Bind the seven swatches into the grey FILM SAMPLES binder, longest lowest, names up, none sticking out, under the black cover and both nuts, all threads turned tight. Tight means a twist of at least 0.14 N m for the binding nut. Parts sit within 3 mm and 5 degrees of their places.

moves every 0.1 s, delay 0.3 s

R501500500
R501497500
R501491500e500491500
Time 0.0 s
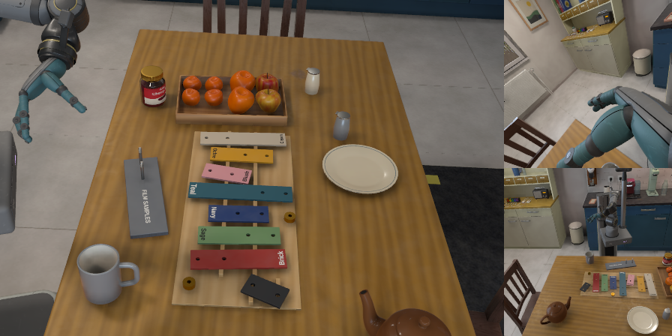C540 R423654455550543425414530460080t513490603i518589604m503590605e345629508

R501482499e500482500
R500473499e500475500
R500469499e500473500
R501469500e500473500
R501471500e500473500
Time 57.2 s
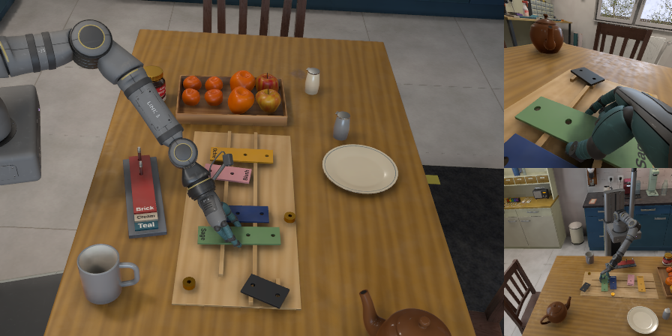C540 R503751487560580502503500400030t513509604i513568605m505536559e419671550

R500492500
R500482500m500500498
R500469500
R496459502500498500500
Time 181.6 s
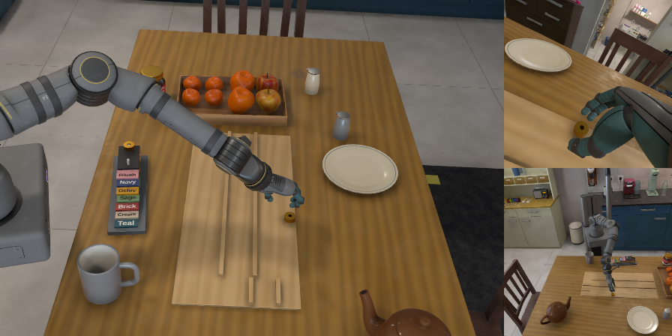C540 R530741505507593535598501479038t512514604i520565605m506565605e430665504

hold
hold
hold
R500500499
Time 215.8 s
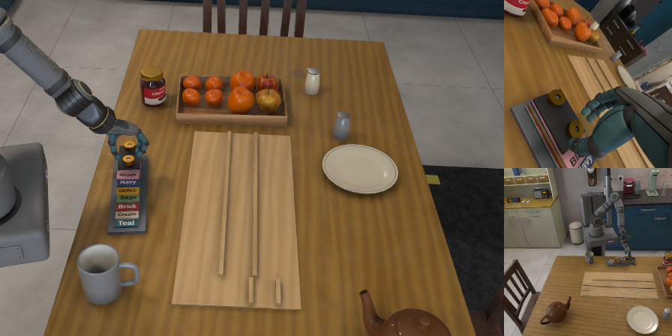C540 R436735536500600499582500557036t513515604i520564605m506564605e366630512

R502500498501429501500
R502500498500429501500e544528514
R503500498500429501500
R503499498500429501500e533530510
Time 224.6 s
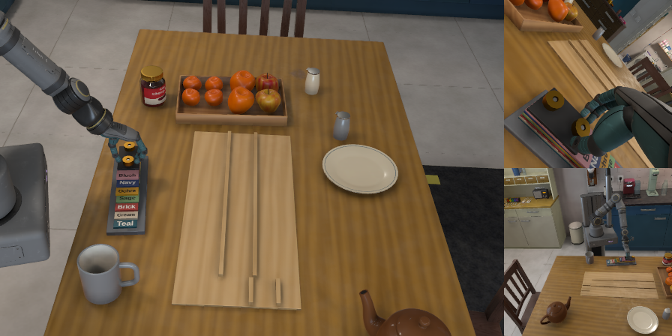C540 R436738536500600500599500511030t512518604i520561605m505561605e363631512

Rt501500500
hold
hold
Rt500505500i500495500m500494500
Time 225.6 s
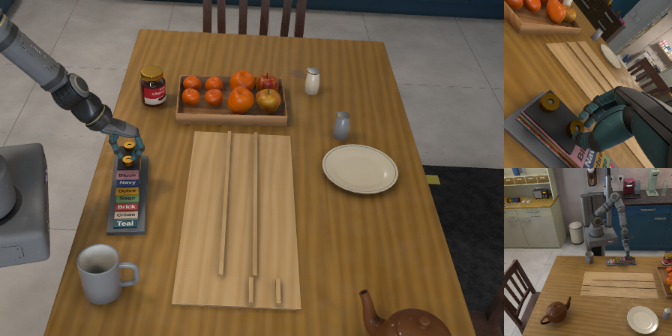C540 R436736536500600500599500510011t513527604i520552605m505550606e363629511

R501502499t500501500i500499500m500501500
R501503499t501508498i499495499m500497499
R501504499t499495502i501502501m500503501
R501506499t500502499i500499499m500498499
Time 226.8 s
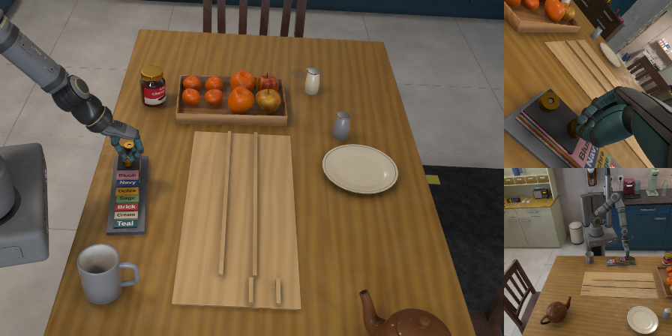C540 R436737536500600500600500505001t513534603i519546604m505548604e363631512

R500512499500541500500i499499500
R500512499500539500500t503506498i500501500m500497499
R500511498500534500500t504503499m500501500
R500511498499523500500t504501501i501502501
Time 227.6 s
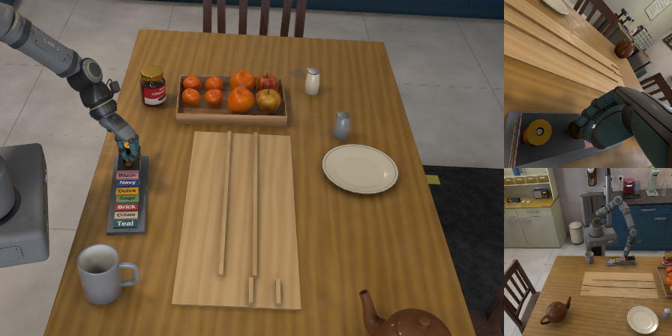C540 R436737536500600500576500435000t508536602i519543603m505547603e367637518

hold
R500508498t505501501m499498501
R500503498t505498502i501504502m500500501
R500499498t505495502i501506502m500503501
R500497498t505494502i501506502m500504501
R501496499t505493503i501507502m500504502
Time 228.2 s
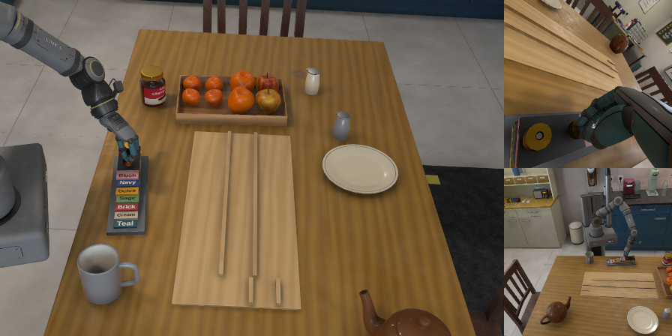C540 R436737536500600500574500433000t508535602i519543603m505546604e367637518

R501497500t503494502m500502501
Rt501498501i500502501
Ri500499500
Rt499501500
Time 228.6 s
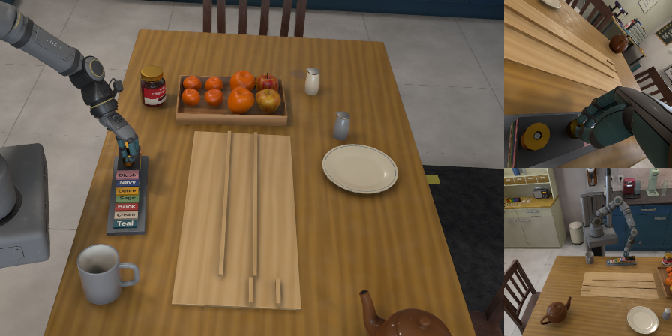C540 R436736536500600500574500433008t513529605i520550605m506550605e367637517

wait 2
R500501500
R500502500
R500503500
R500504500
R500506500
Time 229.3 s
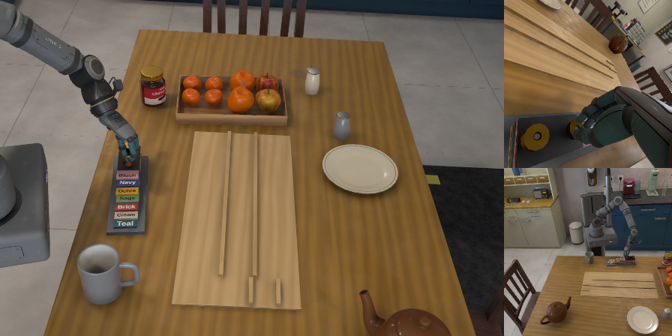C540 R436736536500600500574500433008t513529605i520549606m506550605e367637518

R500508500
R500511500i500501500
R500513500t500500499
Rt500501499
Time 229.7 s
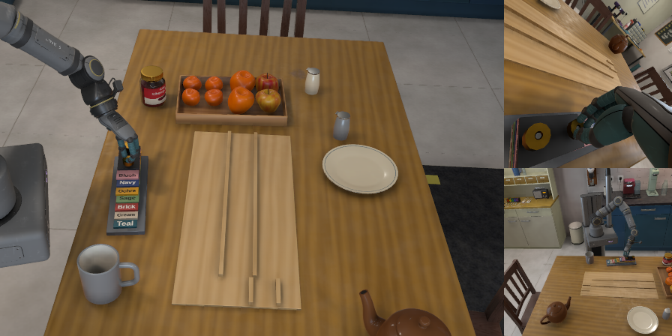C540 R436736536501600499574499433008t513529605i520549605m506550605e367637518

Ri501502501m500501501
Ri501503502
Rt501505499i500502501m500501501
Rt501510497i500499500m500498499
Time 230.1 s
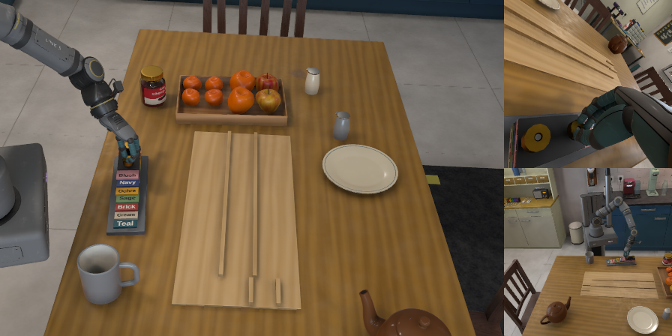C540 R436737536501600499574499433008t512527605i519548604m505548604e367638518

Rt502515495i499497499m500496498
R498512501500504502500t502514496m500496499
R498512501500511502500t502515495
R498512500500519502500
R499512500500525501500t503513496
R498512500501529501500t503512496i500497500m500501500
R498512499501531501500t504510497i500498500
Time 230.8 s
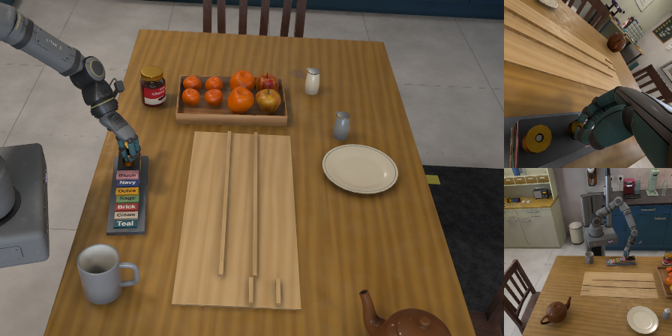C540 R436737536501600500569499428005t511529604i519549604m505545603e368639519

R498511499501530502500t505508498m500502501
R498511499500528502500i499500501
R498511500500522502500t506506499
Rm500501501
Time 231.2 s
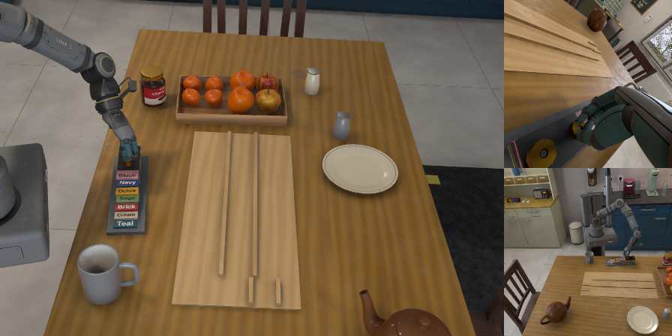C540 R436737536502600500543499410003t507530604i520547603m505545603e373643522

R498511500
Rt506504499i500503501m500501501
Rm500502501
Rt506503500i500504502
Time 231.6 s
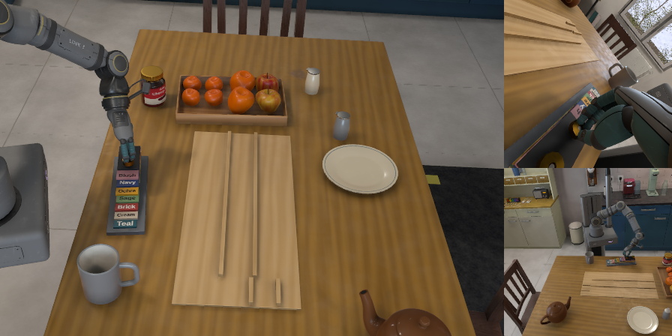C540 R436737536501600499522499402002t507531603i519545603m505546603e376645523

R498510500t506505499i500502502m500501501
R498506499t507509497i500500501m500499500
R498500499t507510497
R498494499t506509498
R499488499t505508498i499501501
R501483498t503505499m500501501
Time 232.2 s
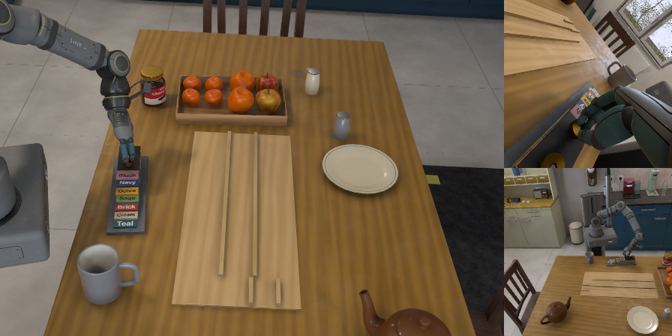C540 R436737536501600499521499402002t508531603i520546603m505546603e376645523

R501483499t501492502i501504501m500504502
Ri501503501
Rt500493502
R501498499
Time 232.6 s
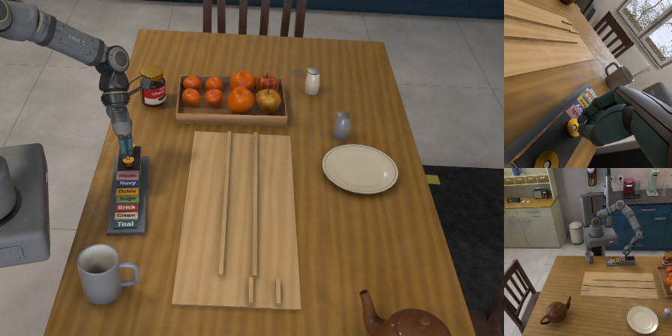C540 R435733536500600500521500402000t513536602i519547604m505547604e375642522

hold
hold
hold
R501504499500493500500
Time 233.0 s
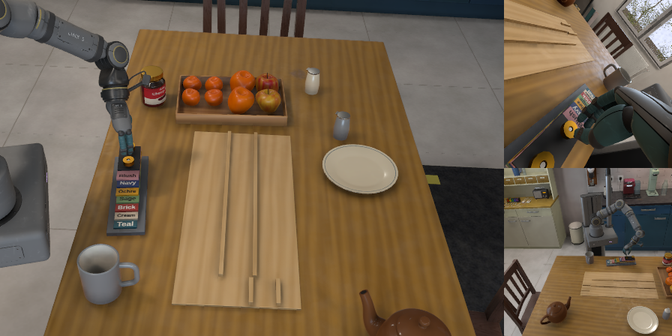C540 R436731536500600500521500402008t513529604i520550605m505550605e375641521

R502508499500485500500
R501510499500478500500
R501510499500476500500
R500509499500476500500
R500508499500477500500
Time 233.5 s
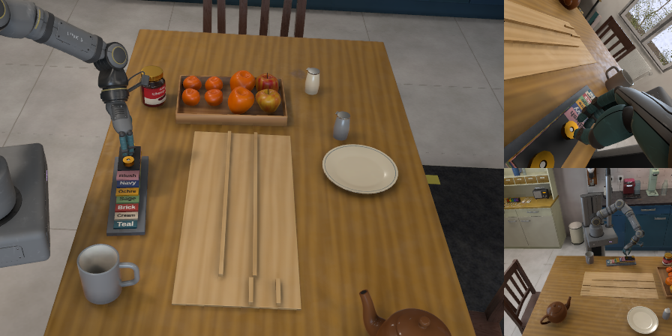C540 R436733536500600500530499405008t513529604i520550605m505550605e374641521

R500506499500484500500
R501504499500491500500
R501504499
R501504499
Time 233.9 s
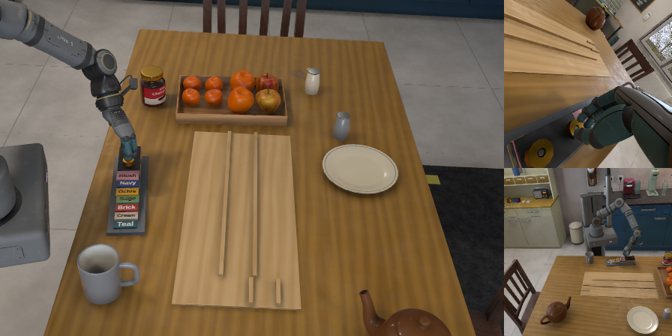C540 R436736536500600499555499416008t513529604i520550605m505550605e370639520

R500506499
R500508499
R500510500i500501501m500500501
R500512500
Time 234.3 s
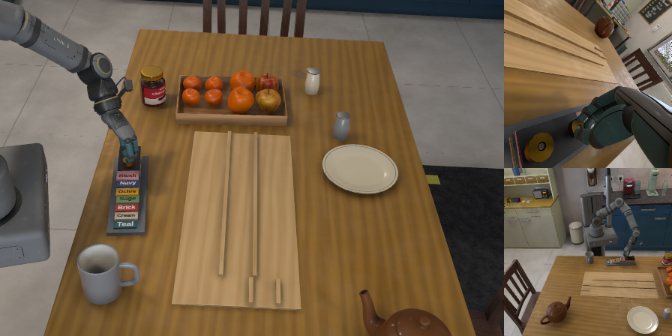C540 R436737536501600499559499419007t513529604i520549605m505550605e370639520

hold
R499513501i500503502
Rm500502502
Rt500502500i501504502m501503502
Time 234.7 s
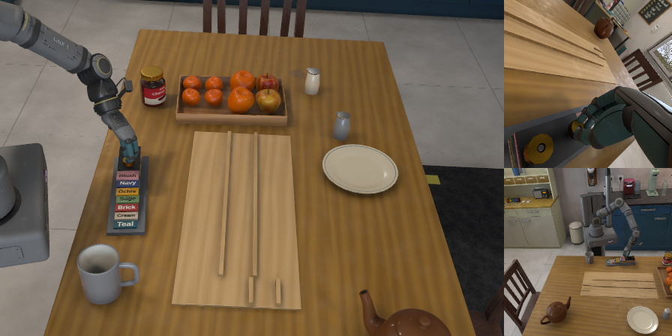C540 R436737536501600499559499419007t512528605i520547604m505548604e370640520

Ri501505502
R499513501501500502500t501502500m501504502
Ri501506502
Rt501502499i501506502m500504502
R499513501500505502500t501500499i501509502m500507502
R499513501500513501500i501510502m500508502
R499513500501522501500t501499499i501511502m501508502
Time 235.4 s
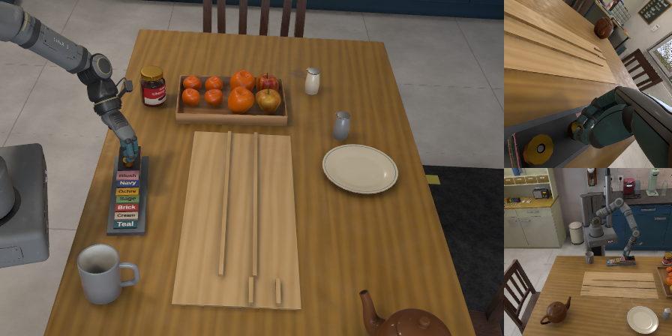C540 R436737536501600500559499419006t512528605i520547605m505548605e370640520

R499513499501530501500i501511502m501508503
R498512499501534502500t500498500i501511503
R498512499501537502500i501508502m500505502
R497512499501536501500t500506499i500501501m499499501
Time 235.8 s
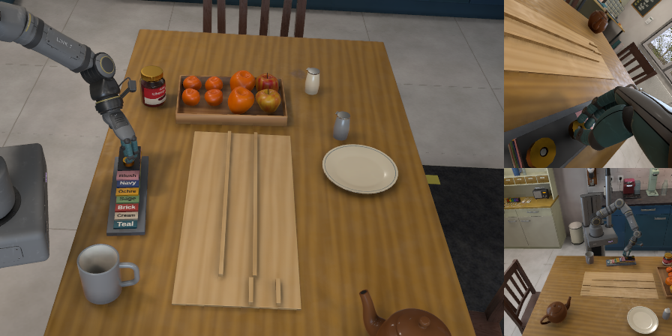C540 R436737536502600499546499411009t513528604i520549604m505551604e373642522

R497512499501533501500t501513496i500497499m499494499
R498512500501526501500t502521492i499494498m499490497
hold
R498511500t504519493i499496499m500495498
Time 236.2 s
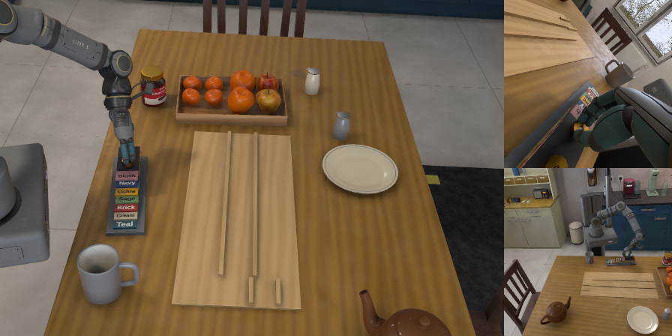C540 R436737536501600499508499400009t512528604i519547603m506553603e380647524

Rt504514495i499497500m500500501
Rt503510497i499499501m500504502
Rt503506498i500501501m500505502
R498510499t503502499i500503502m500505502
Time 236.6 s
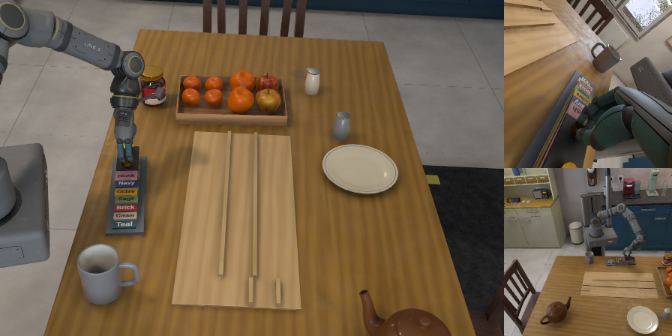C540 R436737536501600499490500400002t511531603i520547603m505544601e383648524

R498506499t503501500m500504502
R498500499t502500500i500504502m500504502
R498493500
R499487499t502501500i500503502m500503501
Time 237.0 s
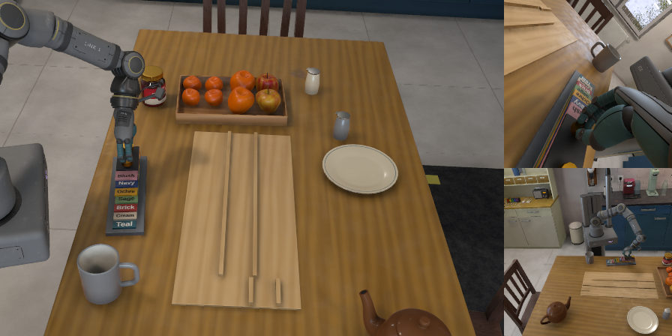C540 R436737536501600500490500400004t511530603i520546603m505548603e383648524

R500483499t501497501i501504501m500502501
R500483499
R500489499
hold
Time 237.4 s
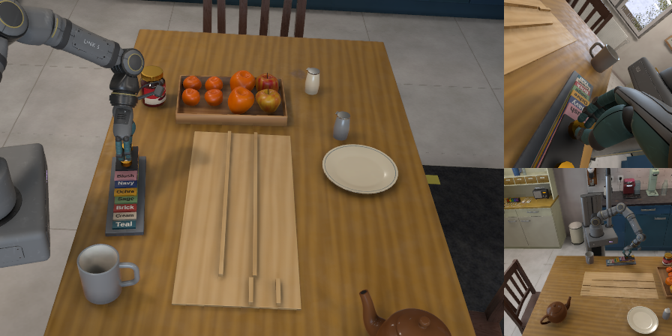C540 R436734536500600500490500400008t513530603i520550605m505551604e382645523

hold
hold
R499505500500493500500
R498509501500485500500
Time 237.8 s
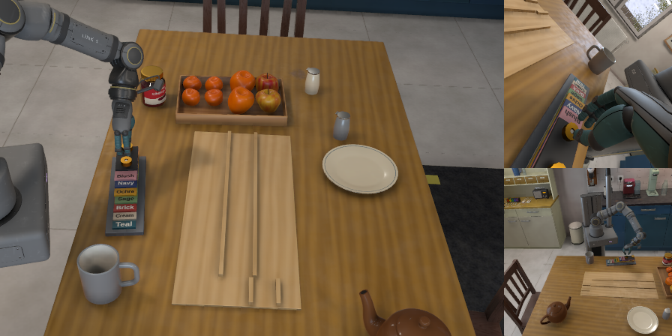C540 R436731536500600500490500401012t513527604i520552605m505552605e381644523

R498512501500479500500
R499512500500477500500
R500510499500483500500
R500507499
R500505499
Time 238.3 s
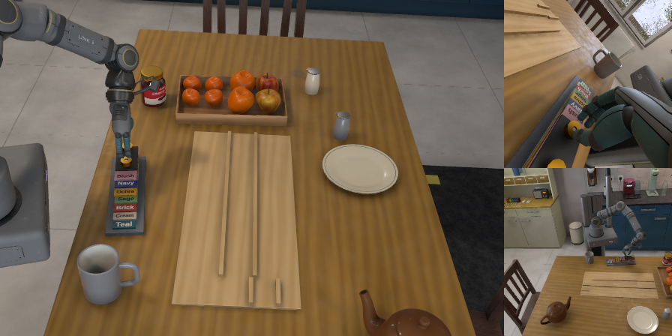C540 R435734536500600500506500400012t513527604i520552605m505552605e378644523

R501505499
R501506498
R501508498
R501510498i500500501m501501501
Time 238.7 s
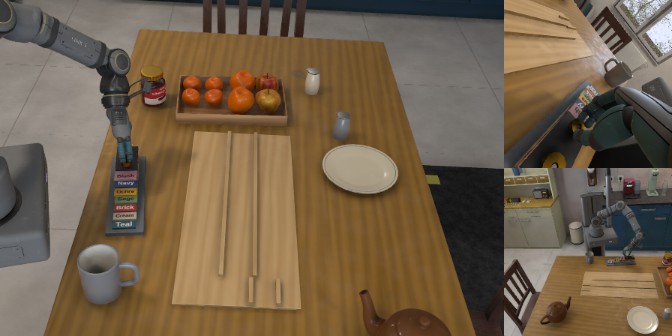C540 R435736536500600500518500402012t513527604i520552605m505552605e377644523

R501512498
R500512499i500502502m501503502
hold
Ri500504502m501505502
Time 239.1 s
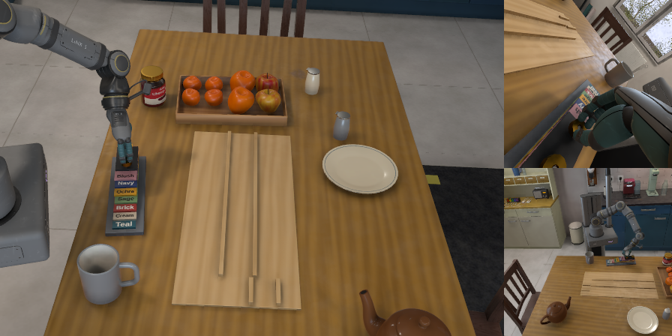C540 R435737536501600499518499402010t513527604i520550604m505550604e377644523

Rt500501500i500505503m501505503
Ri500506503m501506503
Ri500507503m500507503
R499513500501503501500i501508503m500507503
R499513500501507501500m500507503
R499513500501512501500t501501500i501509503m500507503
R499513500501516502500m500508503
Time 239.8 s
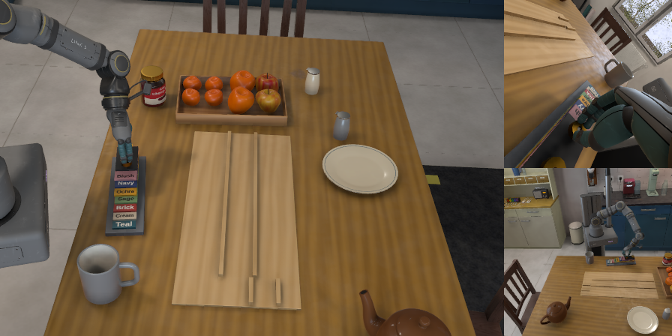C540 R435737535501600499517499402010t512526604i519549605m505550604e377644523

R498513500501518502500t501501500i502511502
R498513500501517501500i502512502
R497513500501513501500m500507503
R497513500501508501500i502513503
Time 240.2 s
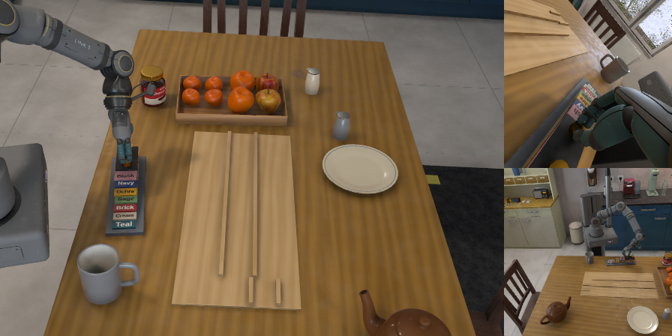C540 R436737535501600499504499400009t513527604i519548605m505551605e380646524

Rt501499500i502514503m500506504
hold
Ri502515503
Ri502516504m500506505
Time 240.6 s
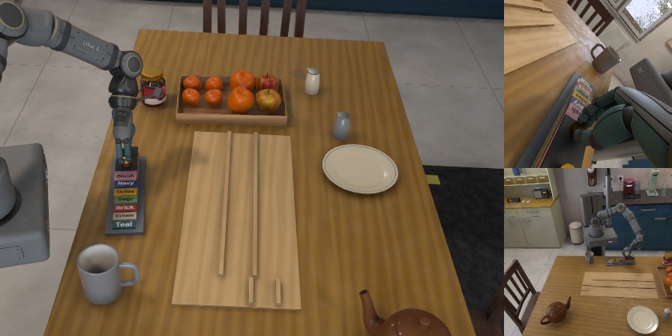C540 R436737535501600499491499400010t512528604i519548604m506553604e382647524

R497512500t501499501i503516504
R497507499i503517504
R497501499i503518503m500505504e496499500
R498494499e495496499
R500488500502501500500i500502500
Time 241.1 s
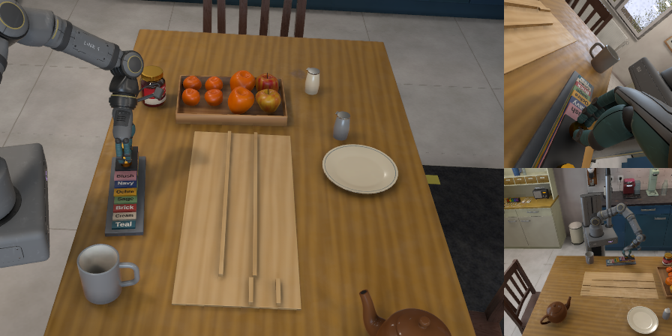C540 R435736536500600499491499400012t513527605i520549605m506553605e382647524

R500487499t500500499i498490498m499504502
Ri498488498m500498499
Ri499492498m500495497
hold
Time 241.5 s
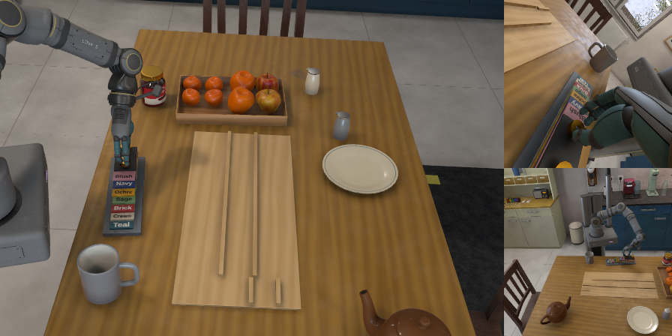C540 R435734536500600500490500401019t513527605i521560607m506557609e381645523

Rt499499500i500499499m500498498
R501497499t499493500i500506500m500506499
R501493499t500488500i500512500m500512499
R500484498t500484500i500516500m500516500
R498475497t500482500i500518500m500518500
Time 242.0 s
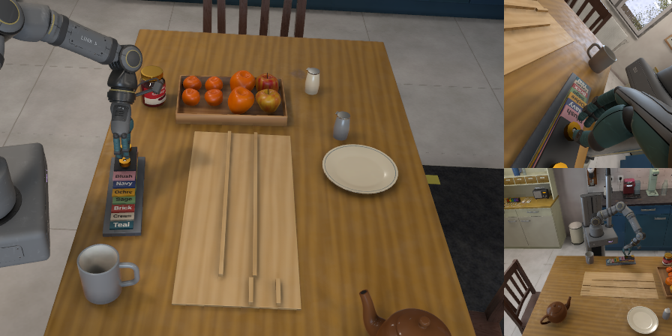C540 R435733535500600500490500401013t513526604i520552605m505553606e381644523

R494464493
R491456488
R488451483
R486449481
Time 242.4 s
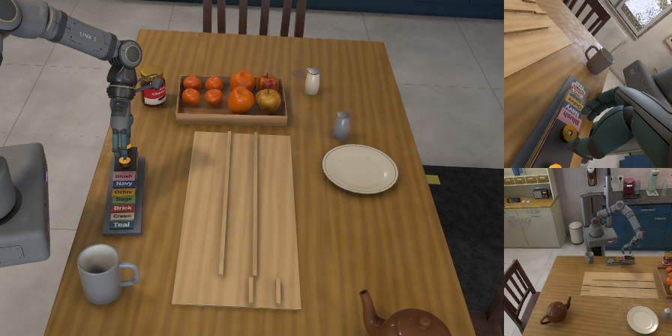C540 R434727535500600500490500401050t513508604i520571606m506571605e379639521

R486452482
R488457484
R491467487
R494477491
